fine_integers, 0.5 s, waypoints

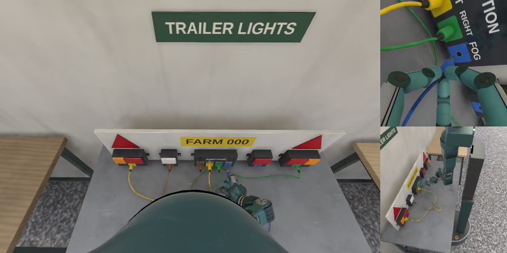R 398 -176 67, 84 9 -54, 39 -79 47, 7, tips 0 -12 152, 9 5 152, -11 6 152. Base. Camera 103 4 900, 58 3 -81, 5 -100 0
39797,-17554,6740,24127,8830,13614,687,0,-1190,15234,904,522,15209,-1114,643,15246,0,0,0

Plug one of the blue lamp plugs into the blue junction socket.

40675,-17293,6406,24695,7182,13576,0,0,-814,15074,771,403,15123,-714,243,14946,-1,0,0
